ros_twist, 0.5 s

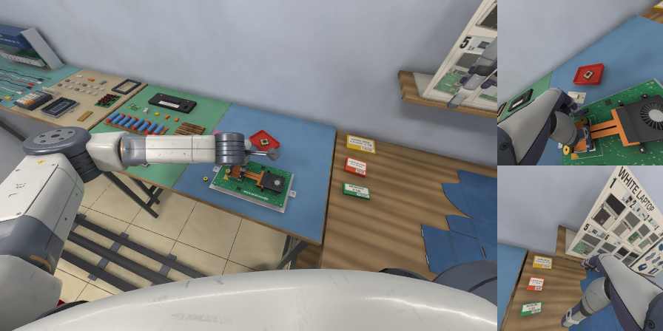R 410 -449 367, 0 0 -100, 62 -79 0, 96, tips 15 -12 123, 21 106 124, 4 106 125, -13 107 122, -28 104 102. L 496 -25 59, 0 -1 -100, -98 21 0, 11, tips 15 -29 124, 15 -65 125, 6 -44 74, -10 -40 66, -21 -39 59. Base. Head -5 54. Camera 123 -6 564, 59 -5 -81, -9 -100 0

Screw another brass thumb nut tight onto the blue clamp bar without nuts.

right_twist: {linear: {x: 0.000, y: 0.000, z: 0.000}, angular: {x: 0.00, y: 0.00, z: 0.00}}
right_gripper: {position: 0.096}
right_thumb: {thumb_x: 0.000, thumb_y: 0.000, thumb_z: 0.000}
right_index: {index_x: 0.000, index_y: 0.000, index_z: 0.000}
right_middle: {middle_x: 0.000, middle_y: 0.000, middle_z: 0.000}
right_ring: {ring_x: 0.000, ring_y: 0.000, ring_z: 0.000}
right_little: {little_x: 0.000, little_y: 0.000, little_z: 0.000}
left_twist: {linear: {x: 0.000, y: 0.001, z: 0.000}, angular: {x: 0.00, y: 0.01, z: 2.23}}
left_gripper: {position: 0.011}
left_thumb: {thumb_x: 0.000, thumb_y: 0.000, thumb_z: 0.000}
left_index: {index_x: 0.000, index_y: 0.002, index_z: 0.000}
left_middle: {middle_x: 0.000, middle_y: 0.000, middle_z: 0.000}
left_ring: {ring_x: 0.000, ring_y: 0.000, ring_z: 0.000}
left_little: {little_x: 0.000, little_y: 0.000, little_z: 0.000}
cmd_vel: {linear: {x: 0.000, y: 0.000}, angular: {z: 0.000}}
head: {pan: 0.00, tilt: 0.00}
